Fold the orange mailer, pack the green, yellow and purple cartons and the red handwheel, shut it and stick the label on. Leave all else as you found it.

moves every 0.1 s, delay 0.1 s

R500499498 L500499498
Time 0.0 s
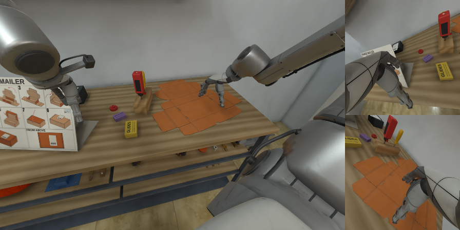C541 R547590383500600500439500580104t509490633i525612635m507613635r489613631e602487305 L428567335500600500561500420104t509510633i525388635m506387635r489387631e376527258 E463540

R500497498 L500498498
R500494499e499496503 L500494499e500496501
R500488499e500490503 L500489499e500490501
R500483498e500485503 L500484499e500485501
R500479498e499481502 L500479498e500482501
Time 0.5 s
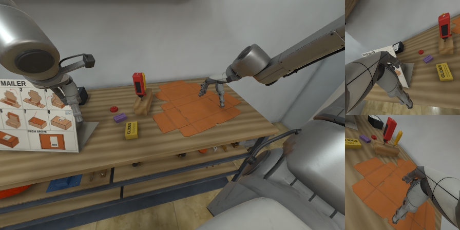C541 R547590383500600500439500579104t509490633i525612635m507613635r489613631e602487305 L428567335500600500561500420104t509510633i525388635m506387635r489387631e377526258 E463540

R500475499e498478501 L500475498e500479500
R500473499e497476500 L499473498e501477500
R500475498e498478501 L499476499e501478500
R500478498e499480502 L500478499e501480501
R500479499e499481502 L500479498e501481501
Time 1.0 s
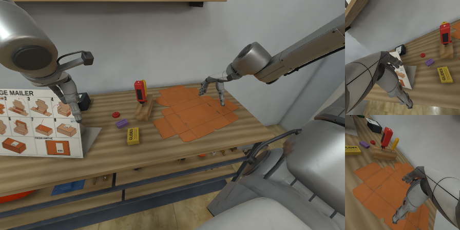C541 R547589383500600500439500579104t509490633i525612635m507613635r489613631e601487304 L427565335500600500561500421104t509510633i525388635m506387635r489387631e377527258 E463540

R500480499e499481503 L500479498e500482501
R500478498e499480502 L500479498e500481501
R500479498e500480503 L500480498e500481501
R500478498e500480503 L500479498e500480501
R500477498e499479502 L500477499e501479501
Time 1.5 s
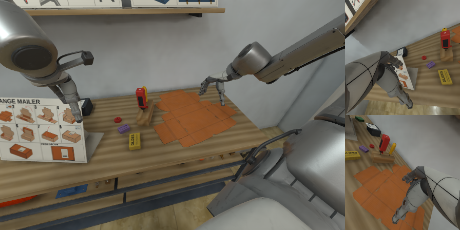C541 R547589383500600500439500580104t509490633i525612635m507613635r489613631e601486304 L428565334500600500561500420104t509510633i525388635m506387635r489387631e377526258 E463540

R500478498e499480502 L500478499e501480501
R500480498e499481503 L500480498e500481501
R500479498e499481503 L500479498e500481501
R500479498e500481503 L500480498e500481501
R500479499e500481504 L500480498e500481501
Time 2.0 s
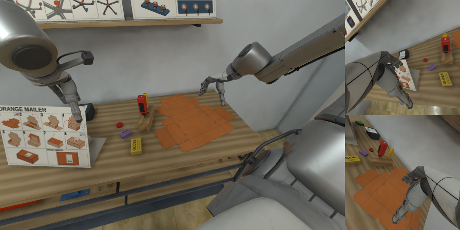C541 R547589383500600500439500579104t509490633i525612635m507613635r489613631e601486304 L428565334500600500561500420104t509510633i525388635m506387635r489387631e377526258 E463540

R500478499e499480503 L500478499e500480501
R500479498e499480503 L500478499e500481501
R500478498e499479502 L499478498e500480501
R500478498e499480503 L499479498e500480500
R500478498e499480503 L500479498e500480501
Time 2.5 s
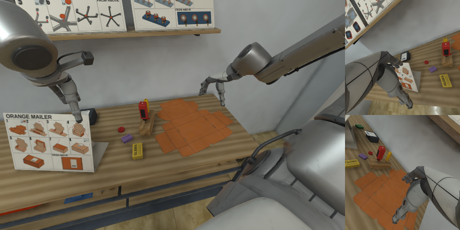C541 R547589383500600500439500580104t509490633i525612635m507613635r489613631e601486304 L428565335500600500561500420104t509510633i525388635m506387635r489387631e377526258 E463540

R500480498e500481504 L500480498e500481501
R500484498e502483506 L500484498e500483501
R500489498e501489506 L500489498e500489501
R500494499e500495504 L500494499e500495501
hold
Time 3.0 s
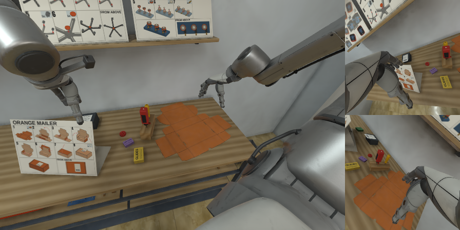C541 R547591383500600500439500579104t509490633i525612635m507613635r489613631e602487305 L428567334500600500561500420104t509510633i525388635m506387635r489387631e376527258 E463540

hold
hold
hold
E488504
R500498498 E462512
L500499498 E428522
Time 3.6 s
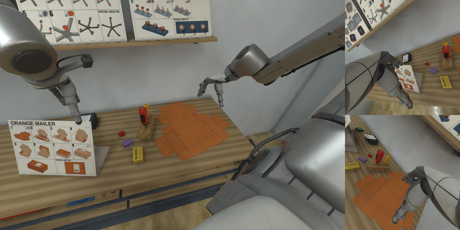C541 R544590384500600500438500578104t509490633i525612635m507613635r489613631e600487308 L425567333500600500562500422104t509510633i525388635m506387635r489387631e376526255 E461541

E400531
E386535
E392534
E417526
hold
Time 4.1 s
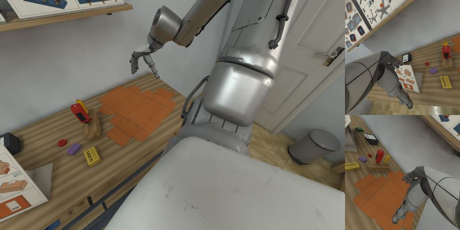C551 R456587384500600500406500533104t509490633i525612635m507613635r489613631e544484349 L382563278500600500594500467104t509510633i525388635m506387635r489387631e381523186 E429551

hold
hold
hold
hold
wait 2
B500499499
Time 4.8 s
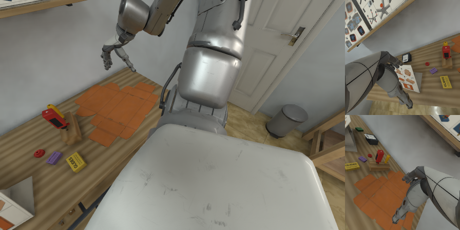C552 R445586381500600500403500526104t509490633i525612635m507613635r489613631e535483352 L379563269500600500597500474104t509510633i525388635m506387635r489387631e385522178 E425552

B498493496
B494484492
B491475487
B488467482
B485458477
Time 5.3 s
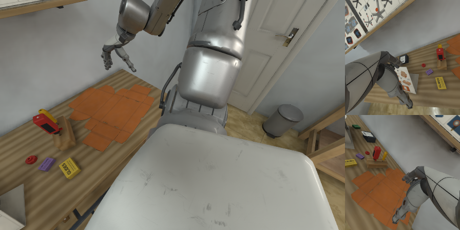C552 R445586381501600500403500526104t509490633i525612635m507613635r489613631e534483352 L380563270500600500597500474104t509510633i525388635m506387635r489387631e385522177 E425552

B482452473
B481447470
B479443468
B478440467
B477439467
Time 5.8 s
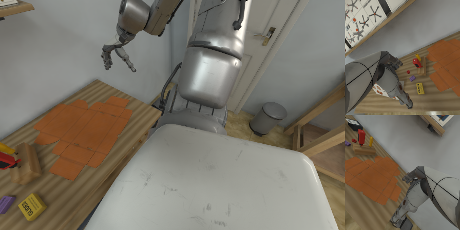C552 R445586381500600500403500526104t509490633i525612635m507613635r489613631e532483350 L379563270500600500597500474104t509510633i525388635m506387635r489387631e384522174 E425552

B478440467
B478442467
B480444469
B482449473
B484456476
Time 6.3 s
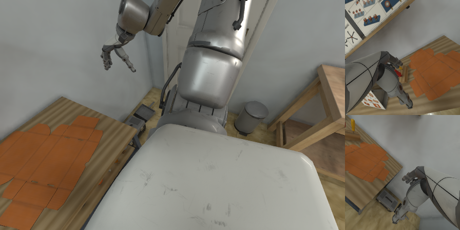C552 R444586380500600500403500526104t509490633i525612635m507613635r489613631e532483349 L379563269500600500597500474104t509510633i525388635m506387635r489387631e384522173 E425552

B486464479
B490472484
B494480489
B497490494
hold
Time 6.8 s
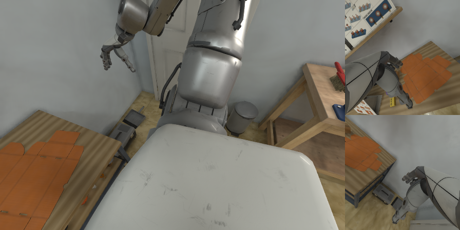C552 R444586380500600500403500526104t509490633i525612635m507613635r489613631e533483350 L379563269500600500597500474104t509510633i525388635m506387635r489387631e384523175 E425552

hold
hold
hold
hold
hold
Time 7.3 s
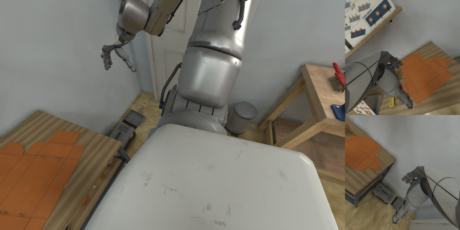C552 R445586381500600500403500526104t509490633i525612635m507613635r489613631e535483353 L379563270500600500597500474104t509510633i525388635m506387635r489387631e385522178 E425552

hold
hold
hold
hold
E508500
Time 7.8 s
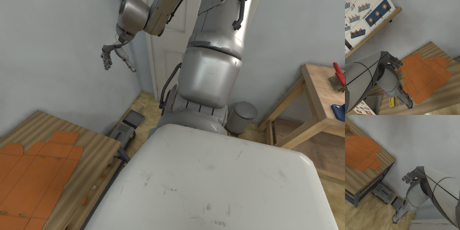C552 R445586381500600500403500526104t509490633i525612635m507613635r489613631e535483352 L379563269500600500597500474104t509510633i525388635m506387635r489387631e385522178 E425552

E529499
E560499
E593498
E621497
E642496
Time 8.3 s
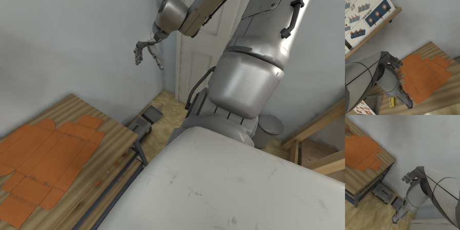C552 R486586390500600500414500550104t509490633i525612635m507613635r489613631e565483339 L393563300500600500586500449104t509510633i525388635m506387635r489387631e375523210 E440552

E651496
E649496
E636496
E613497
E581497
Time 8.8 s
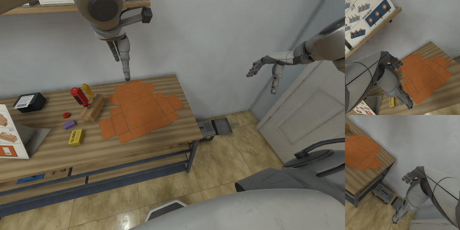C551 R608587351500600500479500598104t509490633i525612635m507613635r489613631e624484258 L479563358500600500521500402104t509510633i525388635m506387635r489387631e400523310 E488550

E547498
hold
hold
hold
hold
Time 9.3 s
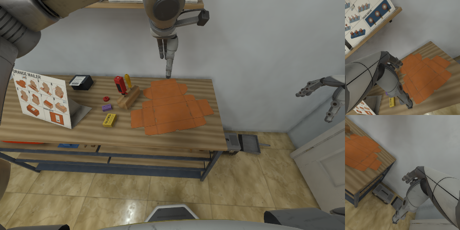C550 R626587332500600500495500600104t509490633i525612635m507613635r489613631e627484237 L500564360500600500505500400104t509510633i525388635m506387635r489387631e415523326 E497550

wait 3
R498500500
R497501503502498500500
R496503508503497500500
R495505512504496500500
R492508516505495500500
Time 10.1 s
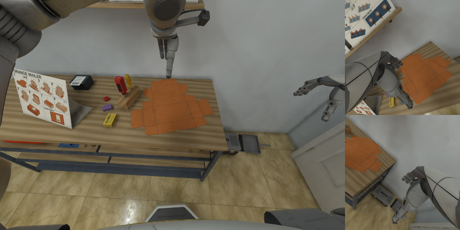C550 R625588335500600502492498600104t509490633i525612635m507613635r489613631e629486238 L500563360500600500505500400104t509510633i525388635m506387635r489387631e415523326 E497550

R490508520507494500500
R488509523508494500500
R486510527509494499500
R484511529510494499500e528544514
R483511531511494499500
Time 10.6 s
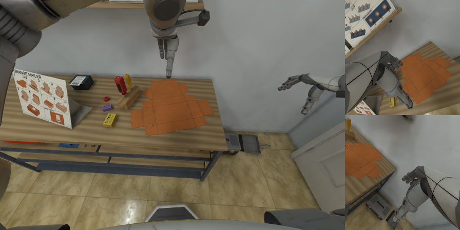C550 R619594349499599515481485597104t509490633i525612635m507613635r489613631e640499243 L500564360500600500505500400104t509510633i525388635m506387635r489387631e415523326 E497550

R481512531511494499500
R480511532512495500500
R479510532512497500500
R478510532511498499500
R477511531510499499500e509573522
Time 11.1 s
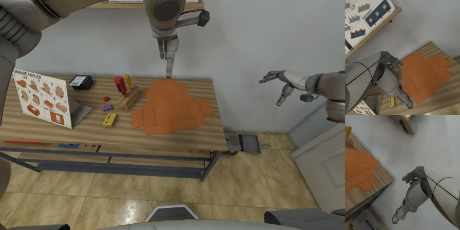C550 R609600367498594534473467590104t509490633i525612635m507613635r489613631e653529251 L500564360500600500505500400104t509510633i525388635m506387635r489387631e414523326 E497550

R477511529508499500500e503576522
R477512526507500500500e497578520
R476513523505501500500e490576522
R476515520503501500500e484573521
R476516517e478571520
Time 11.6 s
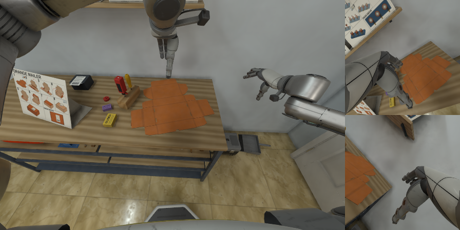C550 R598607382497590544472457586104t509490633i525612635m507613635r489613631e653566261 L500563360500600500505500400104t509510633i525388635m506387635r489387631e414523325 E497550

R475516514500500500500e472567520
R474517511499499501500e468562518
R474518508498498501500e466556516
R474518505497498501500e464551515
R473517503496498501500e463545514
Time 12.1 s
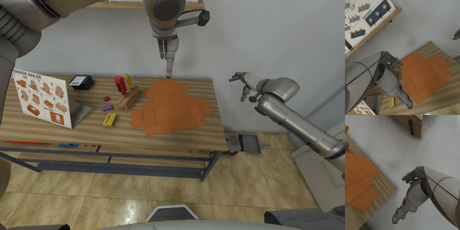C550 R584618389494591541471459587104t509490633i525612635m507613635r489613631e636604272 L500563359500600500505500400104t509510633i525388635m506387635r489387631e415523325 E497550

R474515501496497501500e464538512
R475514500496496501500e466532510
R477513499497496502500e468527509
R479510498497496502500e471522507
R483508497497497501500e476517506
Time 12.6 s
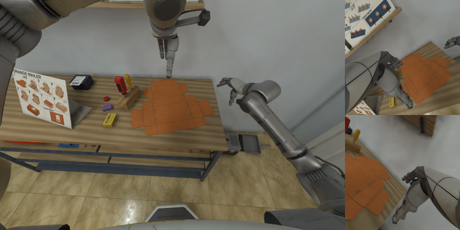C550 R572625389489593535467464587104t509490633i525612635m507613635r489613631e622619275 L500564359500600500505500400104t509510633i525388635m506387635r489387631e415523325 E497550

R486506498498497501500e481513506
R489503498e486509505
R493501498499499500500e492504504
Re496501503
hold
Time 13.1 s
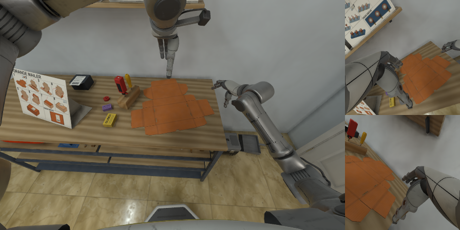C550 R567628389487594531464466587104t509490633i525612635m507613635r489613631e613625277 L500563359500600500505500400104t509510633i525388635m506387635r489387631e415523325 E497550

hold
hold
hold
R499498498
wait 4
L502501498499500497500
L507503496498499493500e498505501
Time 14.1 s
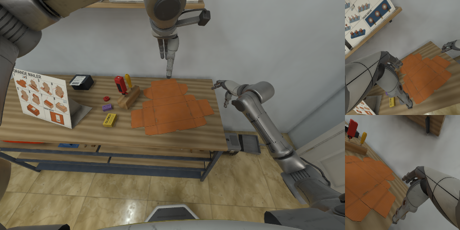C550 R567628388487594531464466587104t509490633i525612635m507613635r489613631e613625277 L500563359500600500505500400104t509510633i525388635m506387635r489387631e415523325 E497550

L513505493497498488500e497507501
L518506490495497483500e495511501
L523506488492496478500e493514501
R499498499 L528505485489494473500e491518501
L532502482486491468500e491521501
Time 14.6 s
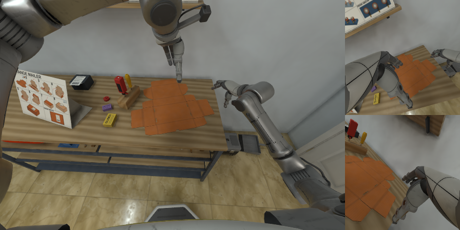C550 R567628388487594531464466587104t509490633i525612635m507613635r489613631e613625277 L512567355529595491509488401104t509510633i525388635m506387635r489387631e412529326 E497550

L534497479482489464500e489523500
L534489477476488461500e487524499
L531482476471486458500e486528498
L527473478465484456500e485531497
L521465482459483455500e485533496
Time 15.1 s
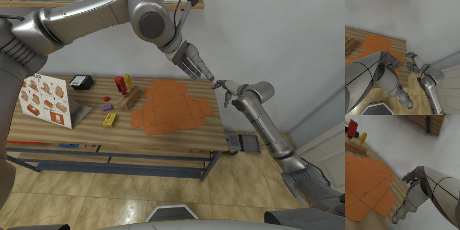C550 R567628388487594531464466587104t509490633i525612635m507613635r489613631e613625277 L530562345580555475508448415104t509510633i525388635m506387635r489387631e408538326 E497550

L514460486453483454500e484536495
L504458489447486452500e483546492
L492459497442488451500e483559489
L477461511438489450500e484565485
L463470526436489450500e487568481
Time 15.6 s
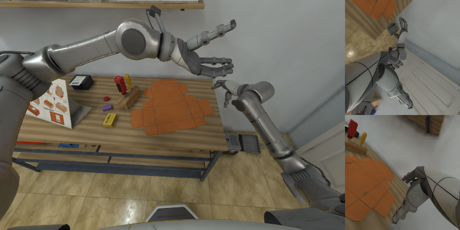C550 R567628389487594531464466587104t509490633i525612635m507613635r489613631e613625277 L537538339591459498460410483104t509510633i525388635m506387635r489387631e400557322 E497550

L450483541435489450500
L441501549435488450500
L434522553436487451500
L430542551439485452500
L429560545442484453500e498561463
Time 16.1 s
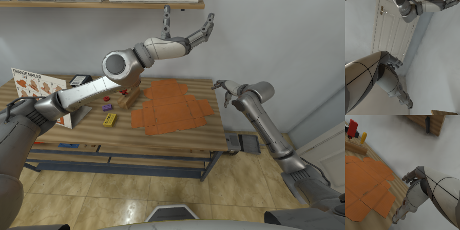C550 R567628389487594531464466587104t509490633i525612635m507613635r489613631e613625277 L508532365531451581406496534104t509510633i525388635m506387635r489387631e392585311 E497550

L431574535445482455500e498552462
L435583522449480459500e498545462
L441588508453478463500e499539463
L448589496457478467500e499533465
L455584486461478471500e500527467
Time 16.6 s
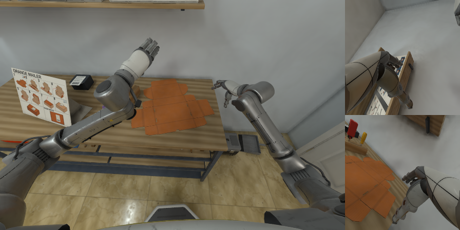C550 R567628389487594531464466587104t509490633i525612635m507613635r489613631e613625277 L472575382494538592437570467104t509510633i525388635m506387635r489387631e389610290 E497550

L462577479465478475500e501523470
L468567475470479480500e501518474
L474558473474482485500e501515478
L480546473479485488500e501512481
L486535477484488492500e501508487
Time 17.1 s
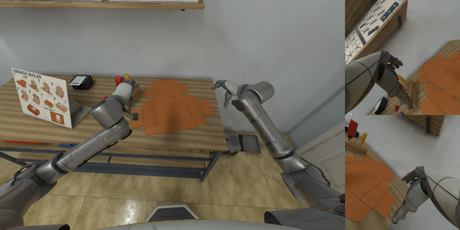C550 R567628389487594531464466587104t509490633i525612635m507613635r489613631e613625277 L453616371496586551487551415104t509510633i525388635m506387635r489387631e388622274 E497550

L490524483488491495500e502505492
L494514489492494497500e502503497
hold
hold
L500499499
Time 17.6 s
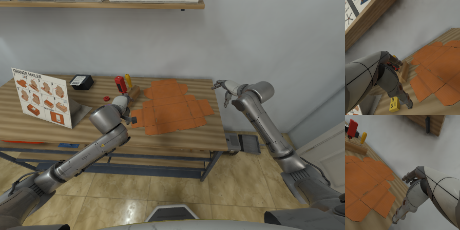C550 R567628389487594531464466587104t509490633i525612635m507613635r489613631e613625277 L448628363499594534505534406104t509510633i525388635m506387635r489387631e388624269 E497550

hold
hold
hold
L500499498
L500498498
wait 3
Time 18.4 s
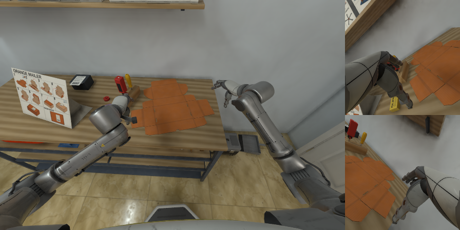C550 R567628389487594531464466587104t509490633i525612635m507613635r489613631e613625277 L448628362498594534504534406104t509510633i525388635m506387635r489387631e388624269 E497550

R495506512501502500500t500503501i500497501m500497500r500497500 L499505515503500500500
R490514526503504501500t501506501i500494501m500493500r500493500 L498510531506500500500
R485520537503505501500t501509500i500491500m500491500r500491500 L497514544508500500500
R484522541504505501500t502510500i500490499m500490500r500490500 L496516549510501500500e511501512
R483523542504506500500t502509500i500491499m500490500r500490500 L496516551511501500500e513501514
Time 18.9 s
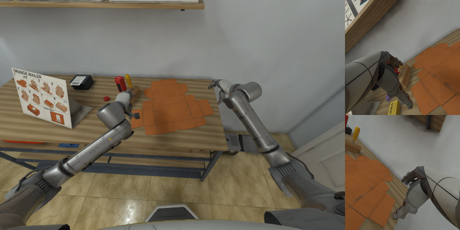C550 R563634401487593534469463588090t510498634i525603636m506605635r489605631e605627283 L448632377498591542504542409104t509510633i525388635m506387635r489387631e391625272 E497550

R483523542505506500500t502509500i500491500m500489500r500489500 L496515550511500500500e518503516
R483523542505507501500t502510500i500490500m500489500r500489500 L497516550511500500500e523505517
R485523542505507501500t502510500i500490500m500489500r500489500 L497516550511500500500e527505518
R485525542505507501500t502510500i500489500m500489500r500490500 L496517550511500500500e532505519
R485527540505506500500t502510500i500490500m500489500r500490500 L496520549511501500500e537505520
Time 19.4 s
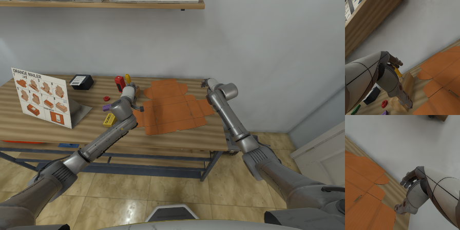C550 R554649427490590542481456588055t513515634i525586635m506585635r489586631e581627298 L446642408497581559504559419104t509510633i525388635m506387635r489387631e404627282 E497550

R486532536503504500500t502509500i500489500m500489500r500489500 L496528544508501500500e541505520
R489536531t501509500i500489500m500489500r500489500 L495534538505500500500e543503521
R493535526t501509500i500489500m500489500r500489500 L495536529
R496530519t502509500i500495500m500495500r500495500 L497533521e532494520
R497516509t501508500i500495500m500496500r500496500 L499521509500501500500
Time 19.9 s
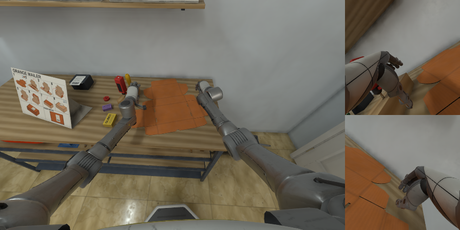C550 R549667443491589545484455588024t515529634i525570635m506569635r489570631e564616313 L443659427497576565503565424104t509510633i525388635m506387635r489387631e423627292 E497550

R499504501t500502499i500497499m500498499r500498500
Rt501512496i499490497m500494498 L500498497
Rt500501500i500499500m500499500
Rt500502500i500500501
Rt500510497i499496499m500498499 L500498499
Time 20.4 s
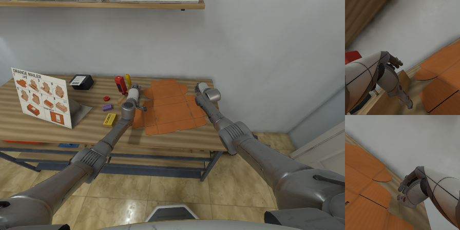C550 R549669444491589545484454587012t516537633i524564634m506565635r489568631e562614315 L443661428498576565502565424104t509510633i525388635m506387635r489387631e424626293 E497550

Rt500498501i500502500m500501500
Rt499501500i500499500m500499500
R501497497t499493503i501505502m500502501
hold
hold
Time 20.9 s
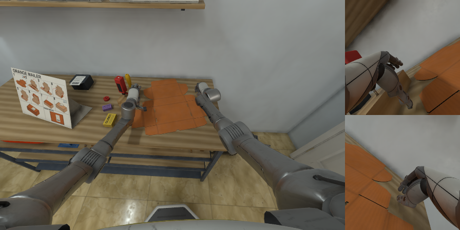C550 R549668444492589545484454587013t516537634i525565635m506566635r489568631e562614315 L443661428498576565502565424104t509510633i525388635m506387635r489387631e424626293 E497550

Rt500499500
hold
R500501497 L500500498
R500506497 L500505498
R500511497 L501509497
R500511497 L501511497
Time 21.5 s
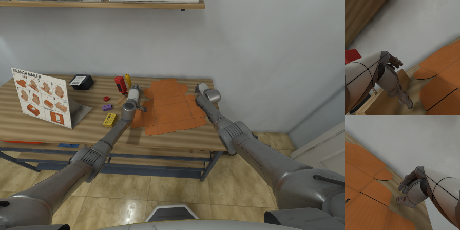C550 R549671444491589545484454587016t516535634i525567636m506566635r489568631e562614315 L443663428497576565502565424104t509510633i525388635m506387635r489387631e424626294 E497550

R500508497 L500509497
hold
Rt499497501
Rt499495501 Lt499504499
Lt499504499
